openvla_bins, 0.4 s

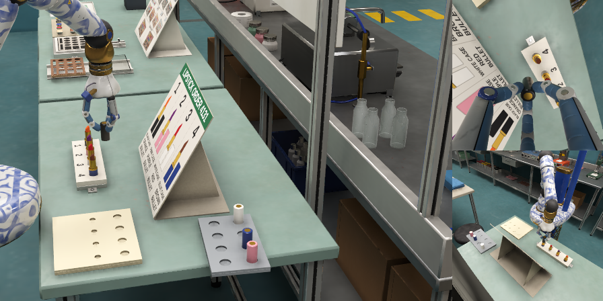R -324 -67 1835, -1 90 43, -70 -31 64, 17, tips 0 -16 146, 15 9 146, -15 8 146. Base. Camera 883, 0 -90 -43

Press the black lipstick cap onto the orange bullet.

95 94 185 127 127 127 5 128 128 128 128 128 128 128 128 128 128 128 128
